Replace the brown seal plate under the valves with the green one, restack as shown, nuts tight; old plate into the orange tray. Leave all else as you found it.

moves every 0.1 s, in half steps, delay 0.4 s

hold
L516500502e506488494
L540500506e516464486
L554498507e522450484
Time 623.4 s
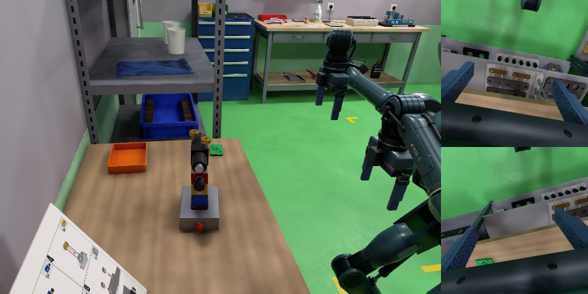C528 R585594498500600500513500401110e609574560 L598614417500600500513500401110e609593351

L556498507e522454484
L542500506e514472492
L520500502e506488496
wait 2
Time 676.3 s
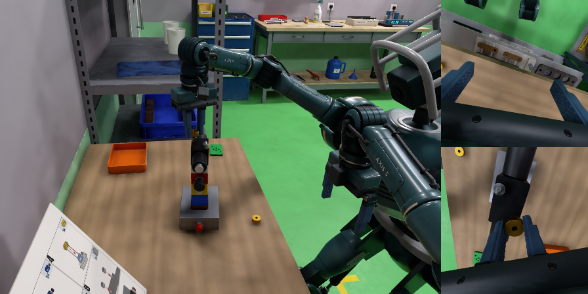C528 R484595453500600499426499433025e534566503 L569614398500600499530500405110e585583328

R502500498502388498500
R502500498502394498500
R502500498500434500500e500496500
R502500498500476500500
hold
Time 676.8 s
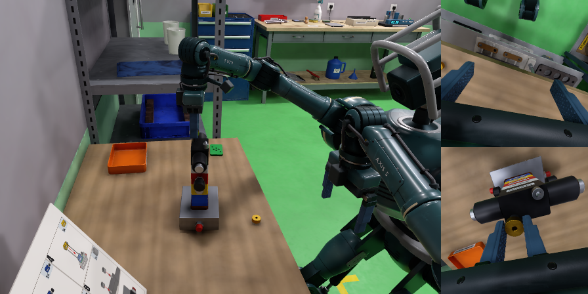C528 R484595453500600499520500402025e532568503 L569614398500600499530499405110e585583328

hold
R502500498500502500514
R502500498500514500511
R500500498500550500500
R500500500500588500500
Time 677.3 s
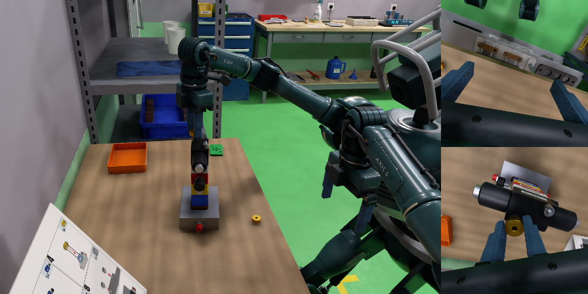C528 R484595453500600500556500417025e533568503 L569614398500600499530499405110e585583328

R500500500500606500500e510480500
R500500500500610500500
R500498500500612500500
R500500502500610500500
R500500502500610500500e508488499
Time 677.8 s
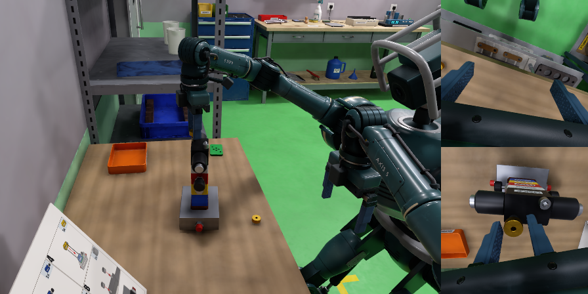C528 R484595453500600500505500400036e533566503 L569614398500600499530500405110e585583328

R500500500500612500500
R498500500500610502500
R500500500500610502500
R500500500500610500500
R500500500500610500500e507486497
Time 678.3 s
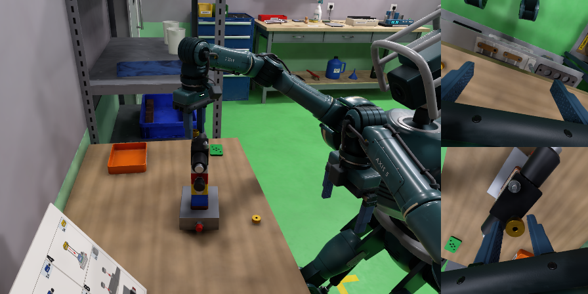C528 R484595453500600500417500444036e535563502 L569614398500600499530500405110e585583328

R500500500500610500500
R502500500500610500500
R500502500500612500500
R498500500500610502500e509486495
R500498500500610502500
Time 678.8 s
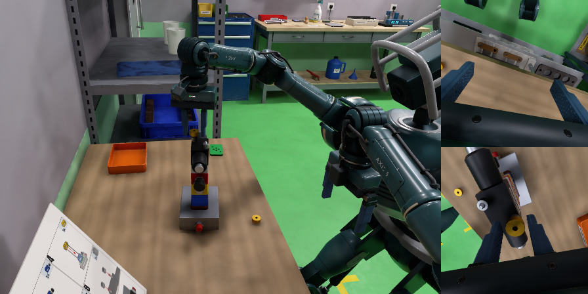C528 R484595453500600500405500531036e537560502 L569614398500600499530500405110e585583328

R500500500500610500500
R500500500500610500500
R500500500500610500500
R500500500500612500500
R500500500500610500500
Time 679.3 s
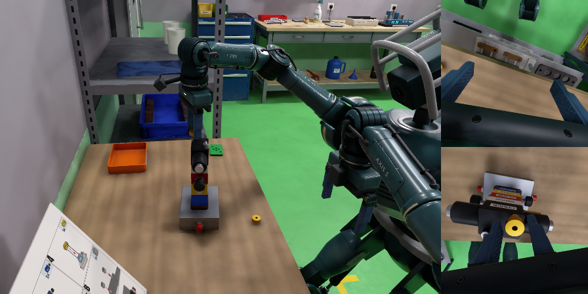C528 R484594453500600500478500597036e539557501 L569614398500600499530500405110e585583328

R500500500500610500500
R502500500500610500500
R500500500502610500500
R500500500502608500500e498502500
R500500500500610500500
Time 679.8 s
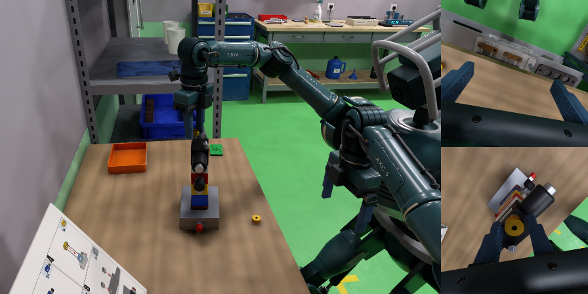C528 R484595453500600499577500563036e540555500 L569614398500600499530500405110e585583328

R500502502500604500464
R500498500500562500500
R500498498500512500500
R502498500500454500500
R502498500500410500500
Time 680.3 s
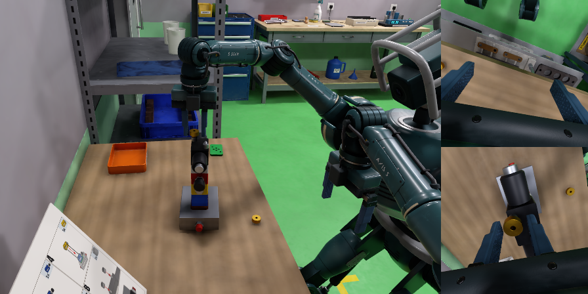C528 R484595453500600500595500469032e541553499 L569614398500600499530499405110e585583328

R502498498500390500500
R502498498500388500500
R502498498498388498500
R502498498500388498500e495508503
R502498498500386500500
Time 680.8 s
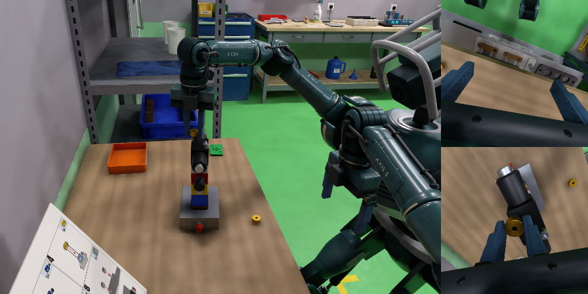C528 R484595453500600500599500513025e540555500 L569614398500600499530500405110e585583328

R502498498500388500500
R502498498500390498500
R502498498500388498500
R502498498500388498500
R502498498500388500500
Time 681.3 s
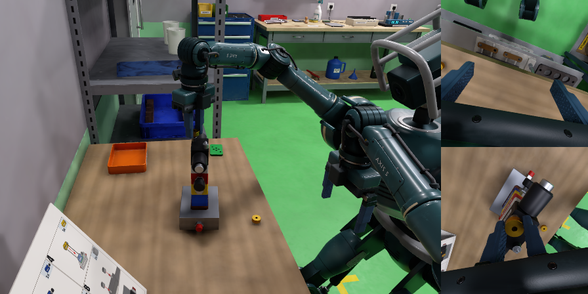C528 R484595453499600500541500591025e538558502 L569614398500600499530500405110e585583328

R502498498500390500500
R502498498500388498500e498506500
R502498498500388498500
R502498498500388500500
R502498498500390500500
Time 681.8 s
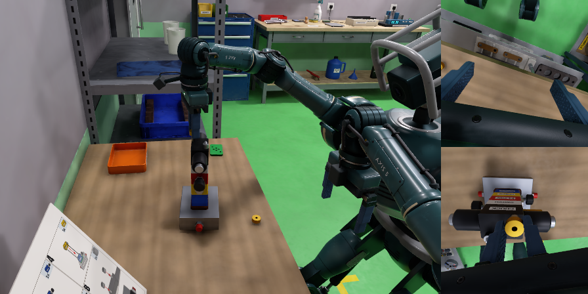C528 R484595453500600500444500583025e536562503 L569614398500600499530500405110e585583328

R502498498500388500500
R502498498500388500500
R502498498500388498500
R502498498500390498500e498504498
R502498498500390498500
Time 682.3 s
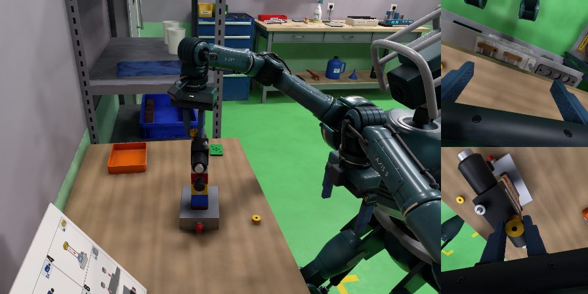C528 R484595453500600500400500495025e534564503 L569614398500600499530499405110e585583328

R502498498500390498500
R502498498500388498500
R502498498500390500500e502494498
R502498498500390500500
R502498498500390500500
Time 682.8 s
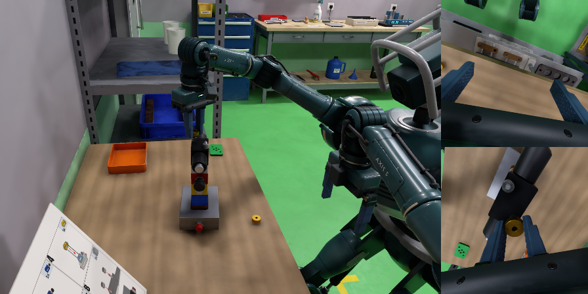C528 R484595453500600500444500417025e533566503 L569614398500600499530499405110e585583328

R502498498502396500500
R502498498502432500500
hold
hold
hold
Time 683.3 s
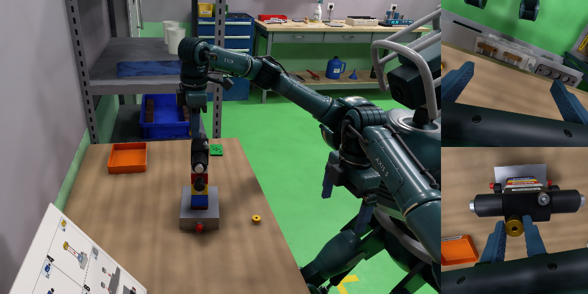C528 R484595453500600499548500412025e533567503 L569614398500600499530499405110e585583328

R502498498500504500515
R502498498500514500511
R500500500502550500500e505490497
R498502500502588500500
R500500500500608500500
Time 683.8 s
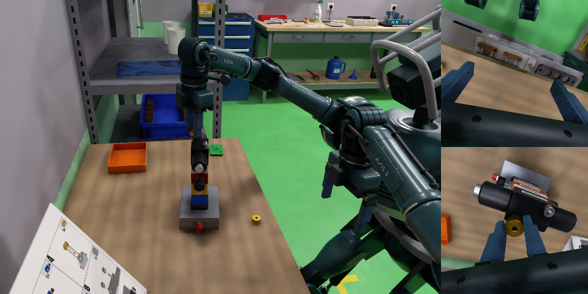C528 R484595453500600499558500418026e533567503 L569614398500600499530499405110e585583328

R500500500498612500500
R500500502500610500500
R500500502500610500500e506486499
R500500500500612500500
R500498500500610500500
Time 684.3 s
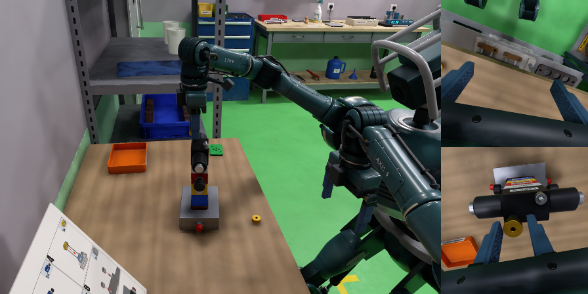C528 R484594453500600500495500400036e534566503 L569614398500600499530500405110e585583328

R500500500500612500500
R500500500500610502500
R500500500500612502500e508486499
R500500500500612500500
R500500500500612500500
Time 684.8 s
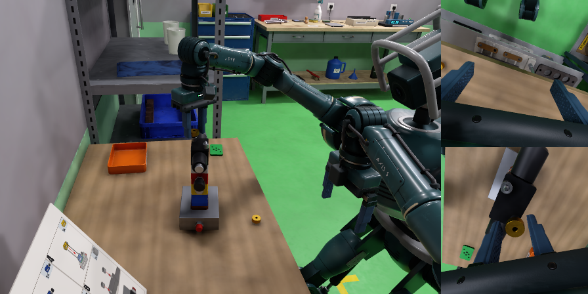C528 R484594453500600500408500461036e535563502 L569614398500600499530500405110e585583328

R500500500500610500500
R500500500500610500500
R500500500500610500500e509484495
R500500500500610502500
R500500500500610502500
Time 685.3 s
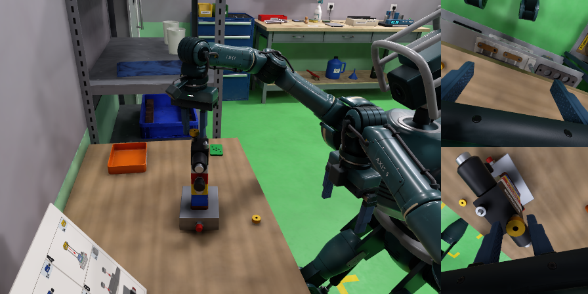C528 R484594453500600500413500550036e537560502 L569614398500600499530500405110e585583328

R500500500500610500500
R500500502500610500500
R500500500500610500500
R500500500500612500500e512484490
R500500500500610500500
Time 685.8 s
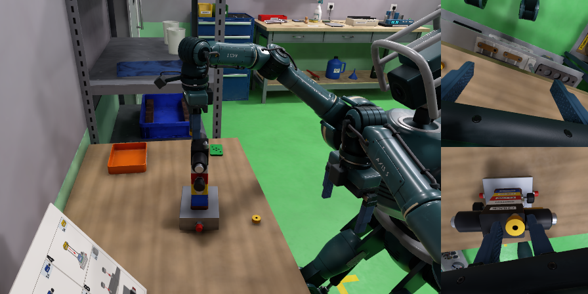C528 R484594453500600500508500600036e539557501 L569614398500600499530500405110e585583328

R500500500500610500500e505494497
R500500500500610500500
R500500500500612500500e498500500
R500498500500612500500
R500500500500602500464
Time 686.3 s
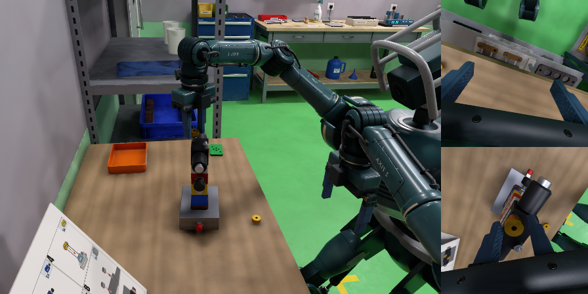C528 R484594453500600500589500546036e541554499 L569614398500600499530500405110e585583328

R500500500500562500500
R502500500500510500500
R502498500500454498500
R502498500500412498500
R502498500500392500500
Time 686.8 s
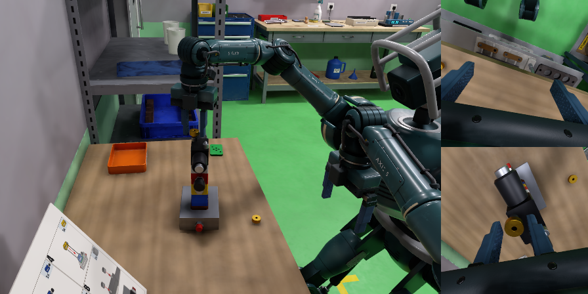C528 R484594453500600500593500463030e542553499 L569614398500600499530500405110e585583328

R502498500500388500500
R502498500500388498500
R502498500500388498500
R502498500500390498500
R502498500500390498500
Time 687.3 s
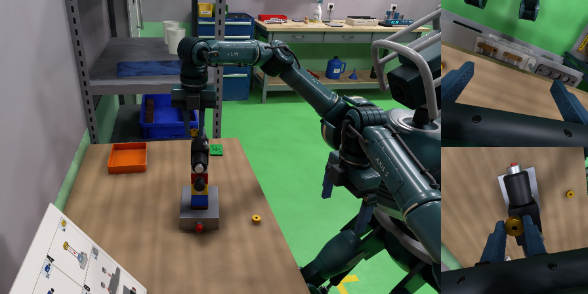C528 R484594453500600500597500523025e540556500 L569614398500600500530500405110e585583328

R502498498500388498500
R502498498500388498500
R502498498500390500500
R502498498500390500500e496504499
R502498498500388500500
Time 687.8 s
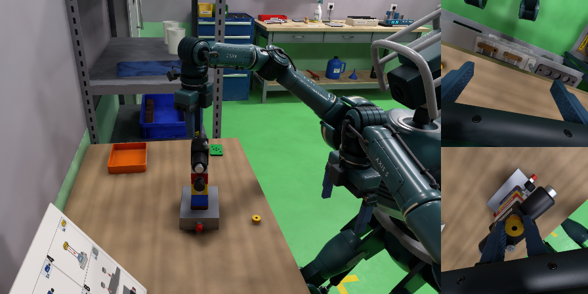C528 R484594453500600500522500598025e537560502 L569614398500600499530500405110e585583328

R502498498500388500500
R502498498500388500500
R502498498500390500500
R502498498500390498500
R502498498500388500500
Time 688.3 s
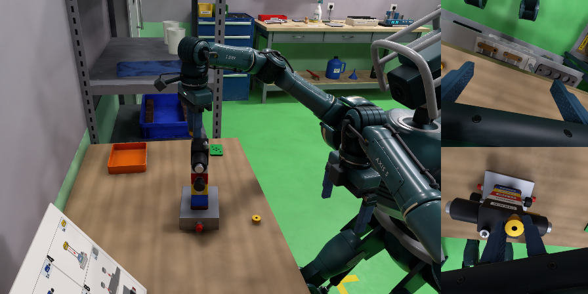C528 R484594453500600500435500576025e536562503 L569614398500600499530500405110e585583328

R502498498500390500500e498504500
R502498498500390500500
R502498498500388500500
R502498498500390500500
R502498498500388500500
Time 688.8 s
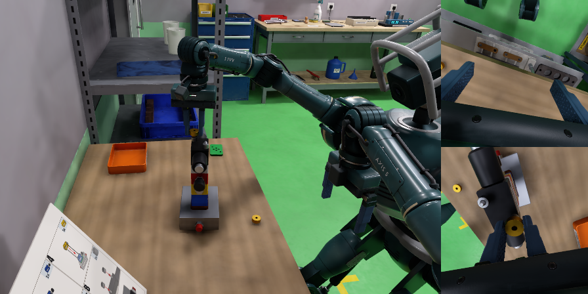C528 R484594453500600500401500485025e534565503 L569614398500600499530500405110e585583328

R502498498502390500500e501496496
R502498498502390500500e505490497
R502498498500388500500
R502498498500388498500
R502498498502396498500
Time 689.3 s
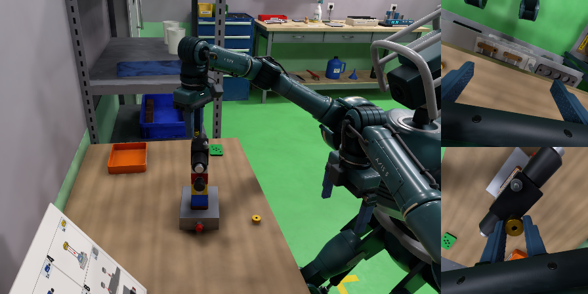C528 R484594453500600500471500404025e533566503 L569614398500600499530499405110e585583328

R502498498500436500500
R502498498500476500500
hold
hold
R502498498500504500515
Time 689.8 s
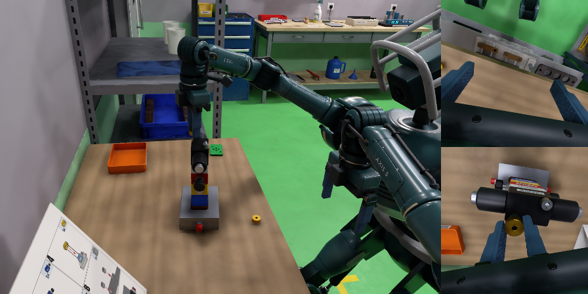C528 R484594453500600500554500416025e533568503 L569614398500600499530499405110e585583328

R502498498500514500511
R502500500500550500500e502488498
R500502500500588500500
R500500500500610500500
R500500500500612500500
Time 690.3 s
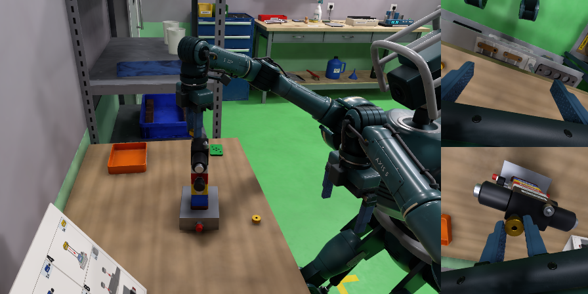C528 R484594453500600499554500416038e533567503 L569614398500600499530500405110e585583328

R498502500500610500500
R500500500500612500500
R500500500500614500500e508486499
R500500502500612500500
R500500500500610500500
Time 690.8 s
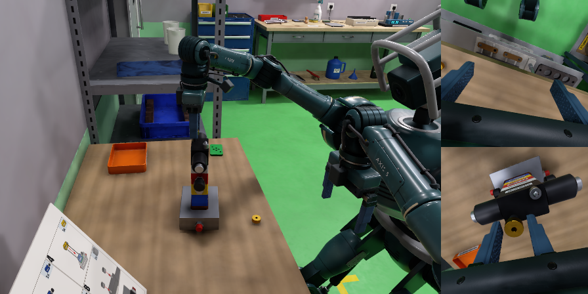C528 R484594453500600500475500403036e534565503 L569614398500600499530500405110e585583328

R500500500500610500500
R500500500500612502500
R500500500500612502500
R500500500500610500500e509486497
R500500500500612500500
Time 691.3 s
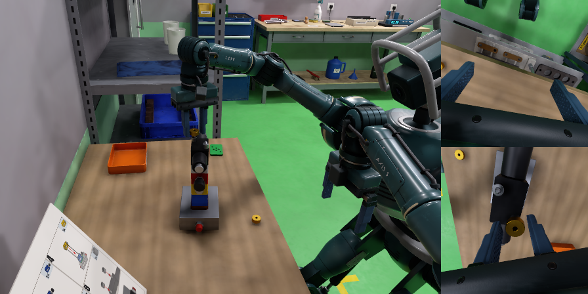C528 R484594453500600500404500473036e535563502 L569614398500600499530500405110e585583328

R500500500500612500500
R500500500500612500500
R500500500500612500500
R500500500500612500500e511484496
R500500502500612500500
